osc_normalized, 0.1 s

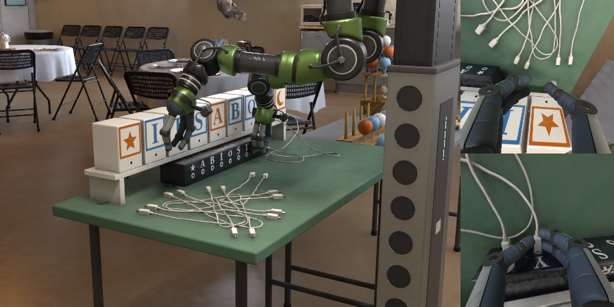R 444 -155 837, 4 14 -99, -6 99 14, 6, tips 0 -12 144, 12 10 146, -12 12 147. L 405 372 961, 25 0 -97, 0 100 0, 21, tips 0 20 145, 12 -18 146, -12 -18 146. Base. Camera -579 1659 1328, 52 -82 -24, -85 -53 -1

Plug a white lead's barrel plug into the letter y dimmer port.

[0.015, -0.004, -0.001, 0.000, 0.000, 0.000, 1.00, 0.000, 0.000, 0.000, 0.000, 0.000, 0.000, 0.000, 0.000, 0.000, 0.000, 0.000, 0.000, 0.000, 0.000, 0.000, 0.66, 0.000, 0.000, 0.000, 0.000, 0.000, 0.000, 0.000, 0.000, 0.000, 0.000, 0.000, 0.000]
